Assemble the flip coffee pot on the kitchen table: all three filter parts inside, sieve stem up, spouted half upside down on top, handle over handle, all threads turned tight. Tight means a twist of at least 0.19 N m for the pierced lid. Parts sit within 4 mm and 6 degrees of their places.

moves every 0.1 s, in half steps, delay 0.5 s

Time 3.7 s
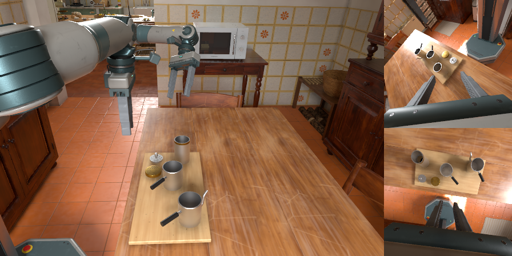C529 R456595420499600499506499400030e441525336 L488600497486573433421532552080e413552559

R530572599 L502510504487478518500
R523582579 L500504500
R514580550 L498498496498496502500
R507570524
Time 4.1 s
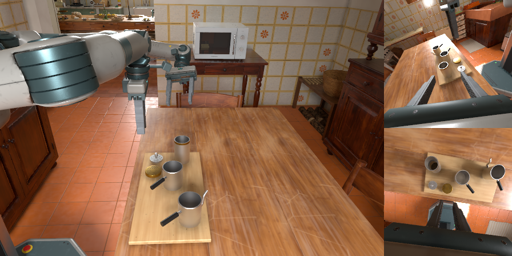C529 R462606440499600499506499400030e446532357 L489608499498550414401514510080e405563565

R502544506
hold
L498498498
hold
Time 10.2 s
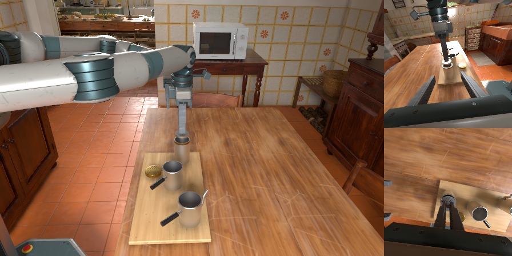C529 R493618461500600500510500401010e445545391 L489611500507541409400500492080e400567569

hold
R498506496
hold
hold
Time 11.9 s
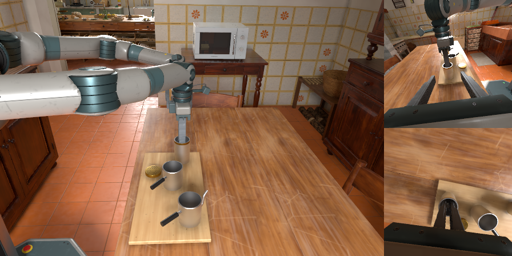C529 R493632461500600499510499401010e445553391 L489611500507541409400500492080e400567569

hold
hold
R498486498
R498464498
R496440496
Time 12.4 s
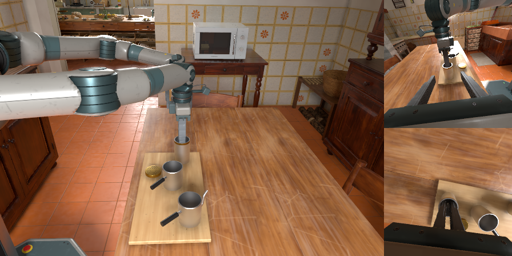C529 R493632461500600499510499401021e445553391 L489611500507541409400500492080e400567569

R492422492
R475424479502498500500
R452440458
R428464439
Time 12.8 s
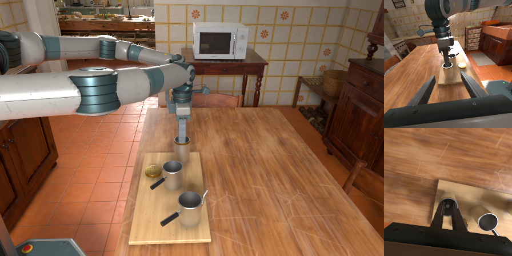C529 R493631461500600499510499401019e445553391 L489611500507541409400500492080e400567569

R413484423500496500500
R407504419
R407520421500496502500e502496400
R420542435
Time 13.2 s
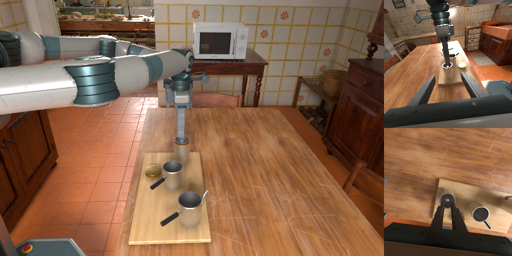C529 R491620460500600500510500401019e445547388 L489611500507541409400500492080e400567569

R440562452
R463574469500498502500
R481570483500498502500
R490552492
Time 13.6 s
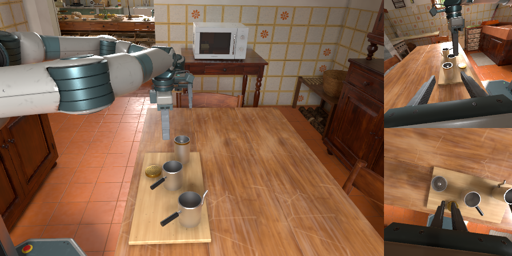C529 R478617447502600500512500401019e447541370 L489611500507541409400500492080e400567569

hold
hold
R498500498
hold
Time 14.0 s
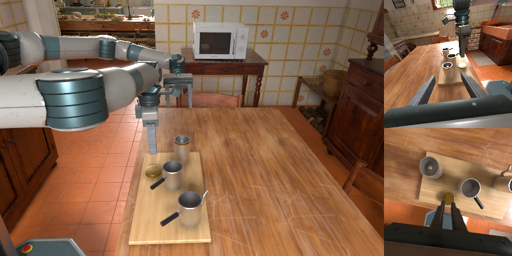C529 R469627440501600500514500401019e448544358 L489611500507541409400500492080e400567569

hold
hold
hold
R498524498500500500540
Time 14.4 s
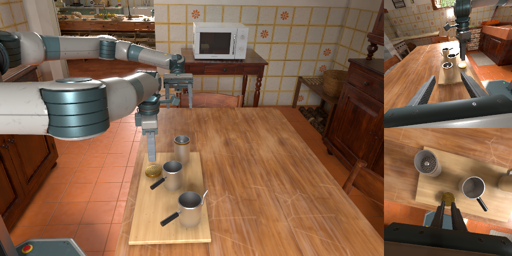C529 R468633439500600500514500401019e448548358 L489611500507541409400500492080e400567569

R498548498500500500540
R498566498500500500540
R498566500500500500515
R498558498
R498544498
R498526498
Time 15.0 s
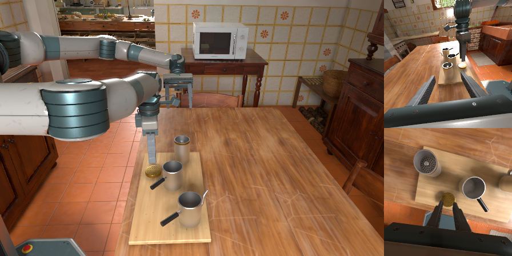C529 R468635439500600500514500401046e448549358 L489611500507541409400500492080e400567569

hold
hold
hold
hold
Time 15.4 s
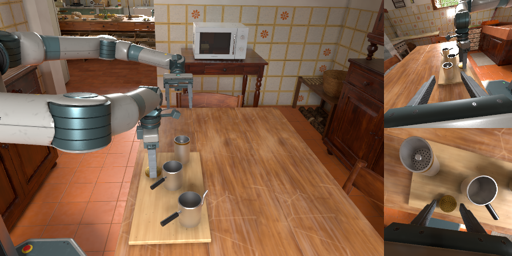C529 R468646440500600500514500401074e448556359 L489611500507541409400500492080e400567569

R498498498500500500460
R498498498500500500460
R498498498500500500460
R498498498500500500490
R498484498500500500490
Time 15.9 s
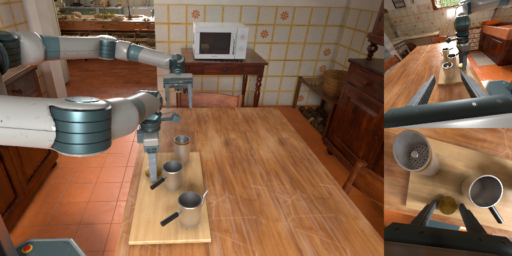C529 R468648440500600500514500401074e448558359 L489611500507541409400500492080e400567569

R498460498500496500490
R498428498500488500500 L498500492
R498398498500476500500 L499508480
R500382500500468500500 L501518464
R504378504500460500500e496426504 L502526450
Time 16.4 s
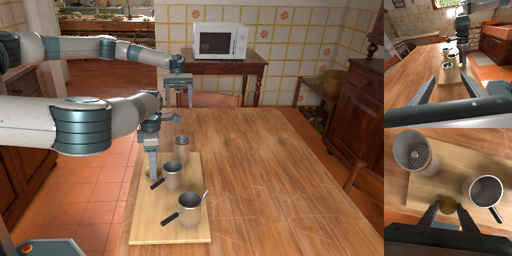C529 R468648440500600500514500401056e448558359 L489611500507541409400500492080e400567569

R519390515500456500500e497438522 L502532438
R539410535500454500500 L502536432
R560440554500454500500 L502540430
R576468567500454500500 L501542428
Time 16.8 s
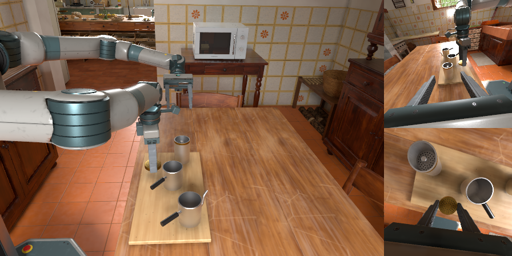C529 R468639440500600500520500402056e448553358 L489611499507541409400500492080e401568569

R587486575500456500500 L504538432e525520471
R591496577500458498500 L504536436
R578506567500466496500 L502528444
R556520546500478496500 L498524456
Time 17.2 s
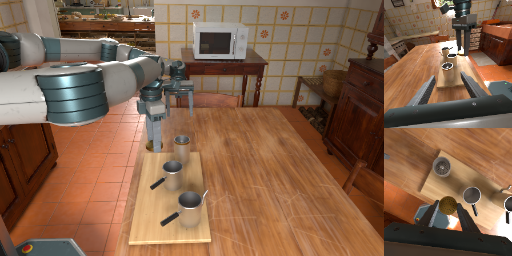C529 R471620442500600500543500410056e448542361 L490617490507541409400500492080e403571566

R531526525 L497514470
R514518509
hold
R500502498 L498498496
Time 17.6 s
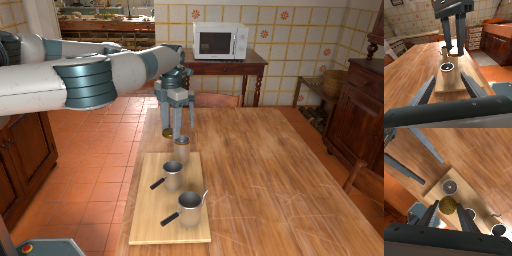C529 R485616455498600500565501424056e447543379 L491624479507541409400500492080e407574562

hold
hold
hold
hold
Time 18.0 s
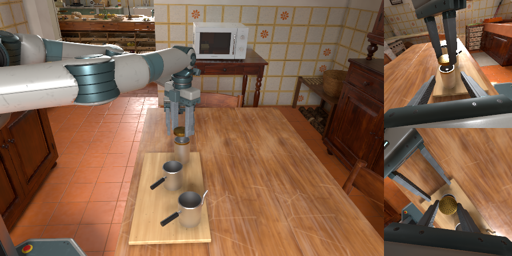C529 R493619461499600500572500431056e445547390 L492627473507541409400500492080e408576560

hold
hold
R496510496 L500512486
R498520496 L503526472
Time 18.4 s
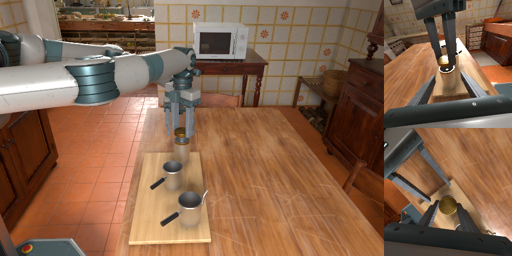C529 R493620461500600500572500431056e445547391 L492627473507541409400500492080e408576560

R498526496 L505534458
R498524496 L504534448
R498518498 L502528444
R496512498 L500524444
L500520450
L500516456
L501510470
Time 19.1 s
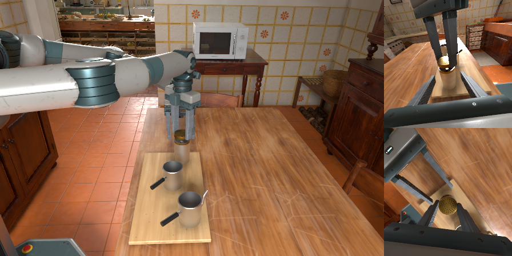C529 R493623461500600499572500431056e445549391 L492631469507541409400500492080e410579558

hold
hold
hold
L496498498500500500460
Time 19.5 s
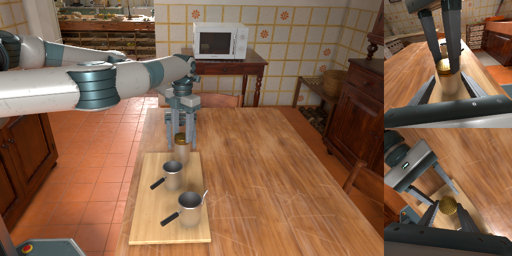C529 R493625461500600500572500431056e445550391 L493636460507541409400500492080e413582553

L498498498500500500460
L498498498500500500460
L498498498500500500490
R496502498500506500500 L498498498500500500490
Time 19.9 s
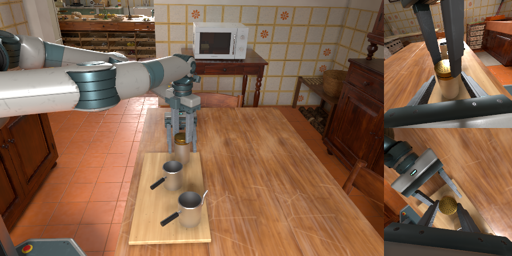C529 R493625461500600500572500431056e445550391 L493637457507541409400500492080e414583551

R496502498500536500500 L498498498500496500490e502496500
R496502498500574500500 L500498498500494500500
R496502498500606500500 L500498498500490500500
R496502498500624500500 L500498498500488500500
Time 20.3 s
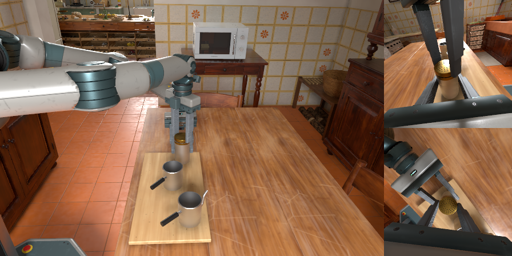C529 R493625461500600500572500431056e445550391 L493637457507541409400500492057e414583551

R496502498500634500500 L500498498500486500500
R496502498500636500500 L500498498500486500500
R496502498500638500500 L500498498500486500500
R496502496500636500500 L500498498500484500500
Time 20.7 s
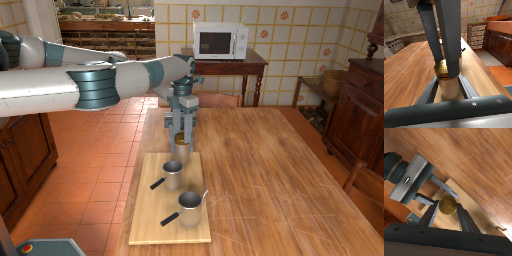C529 R493625461500600500552500415056e445550391 L494637457509541409400500490057e414583552

R496502496500638500500 L500498498500484500500
R496500498500638500500 L500498498500484500500
R496500498500638502500 L500498498500484500500
R496500498500636502500 L500498498500482498500
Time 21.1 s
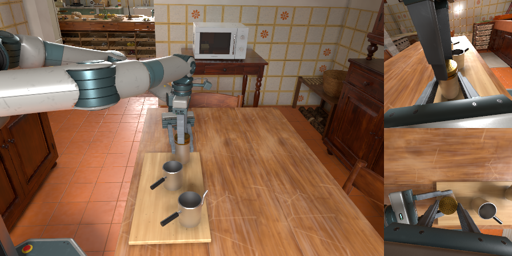C529 R493625461500600500479500402056e445549391 L494637457516541410402500483057e412582555

R494500498500636502500e497496514 L500498498500482498500
R494500498500636502500 L500498498500482498500
R494500498500636502500 L500498498500482498500
R496500498502636502500 L500498498500482498500
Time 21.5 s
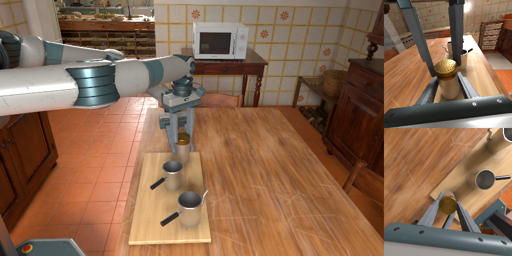C529 R493625461501600500415501447056e445549390 L494637457524541412404500474057e409581557

R496500500502636500500 L500498498500484498500
R496500498502636500500 L502498498500484498500
R498500498502636500500 L502498498500484498500
R498500498502636500500 L502498498500482498500
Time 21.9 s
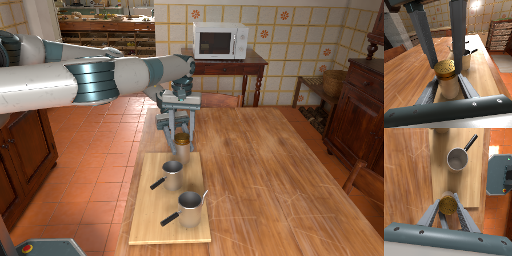C529 R493626461501600500403501523056e445547391 L495637457533541415407500464057e407580560

R498500498502636500500 L502498498500482498500
R498500498502636500500 L502498498500484498500
R498500498502636500500e498492514 L502498498500486500500
R498500498500636500500 L502498498498486500500
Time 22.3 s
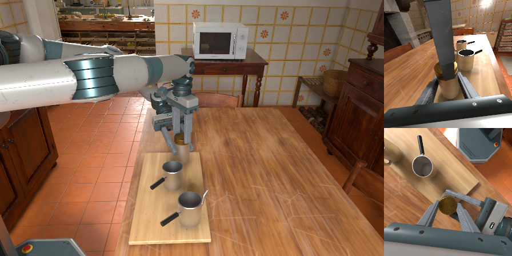C529 R493626461500600499448501585056e444546391 L495637457541541419411500454057e405578562

R498500498500638500500 L502498498498486500500
R498498498500636500500 L500498500500486500500
R496498498500636500500 L500498500500488500500
R496498498500636500500 L500498498500490500500
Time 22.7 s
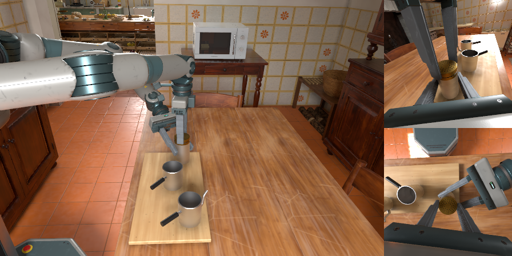C529 R493626461500600500524500597056e444544392 L495637458549541423416500446057e405575563

R496498498500630500500
R496498498500618500500 L500498498500496500500
R498498498500580500500
R498498496500542500500
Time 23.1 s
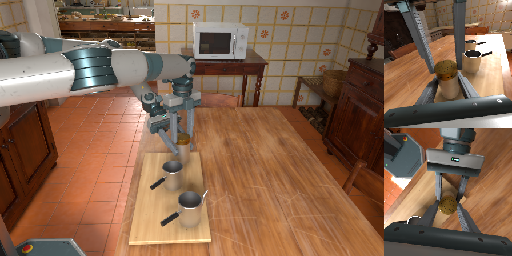C529 R493626461500600500586500550056e444542393 L496637458555541428421500439057e406572563

hold
hold
hold
hold
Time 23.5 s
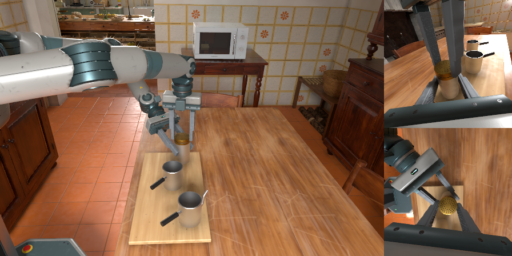C529 R493626461500600500598500480056e443540393 L496637458558541429423500437057e407571563

R496498498500502500511 L498498498
hold
hold
hold
R498498498500478498500
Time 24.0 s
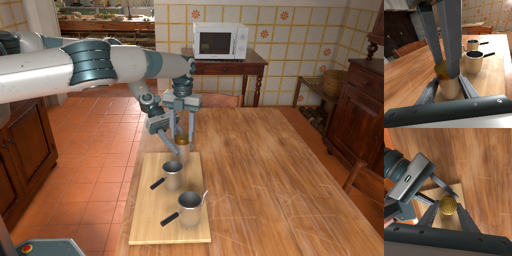C529 R493626461500600500595500469056e443539393 L496637458558541430423500436057e407570563

R498498496500442498500
R498498496500406500500 L498498498500502498500
R498498496500384500500 L498498496500504498500
R498498498500372500500 L498498496500508500500
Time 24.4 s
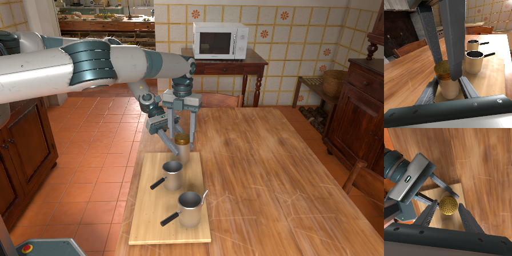C529 R493626461500600500595501468067e443539394 L496637458558541430423500436057e407570563

R498496498500366500500 L498498496500510500500
R498498498500364500500 L498498496500512500500
R496498498500364500500 L496498498500512498500
R498498498502364500500 L496498498500514498500
